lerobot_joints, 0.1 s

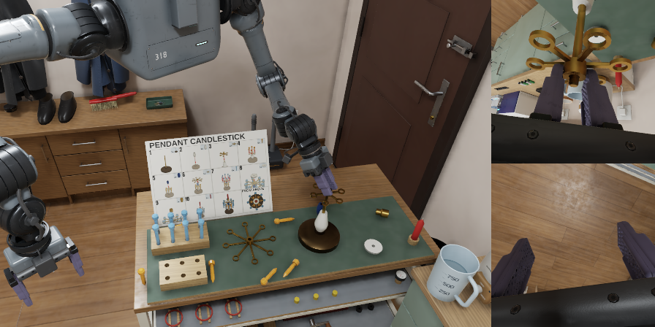R joints -35 101 13 103 -66 4 108, 366 -539 332, 0 0 -100, 0 100 0, 94. L joints 2 24 -32 111 21 -73 29, 501 210 236, 58 12 -81, -20 98 0, 23. Torso joints 646. Base. Camera 961 -558 1016, -57 53 -63, 67 75 2
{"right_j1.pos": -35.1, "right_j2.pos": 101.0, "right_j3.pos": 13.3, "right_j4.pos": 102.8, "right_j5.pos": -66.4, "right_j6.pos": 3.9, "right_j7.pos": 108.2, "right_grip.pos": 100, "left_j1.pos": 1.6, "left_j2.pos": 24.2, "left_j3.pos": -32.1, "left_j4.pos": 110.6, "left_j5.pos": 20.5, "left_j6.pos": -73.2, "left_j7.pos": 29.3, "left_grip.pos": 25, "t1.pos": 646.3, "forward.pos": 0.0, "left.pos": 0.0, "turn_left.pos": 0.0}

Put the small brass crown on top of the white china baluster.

{"right_j1.pos": -35.2, "right_j2.pos": 101.0, "right_j3.pos": 13.3, "right_j4.pos": 102.7, "right_j5.pos": -66.3, "right_j6.pos": 4.0, "right_j7.pos": 108.2, "right_grip.pos": 100, "left_j1.pos": 0.7, "left_j2.pos": 23.1, "left_j3.pos": -32.3, "left_j4.pos": 106.2, "left_j5.pos": 20.2, "left_j6.pos": -68.3, "left_j7.pos": 29.8, "left_grip.pos": 16, "t1.pos": 646.3, "forward.pos": 0.0, "left.pos": 0.0, "turn_left.pos": 0.0}
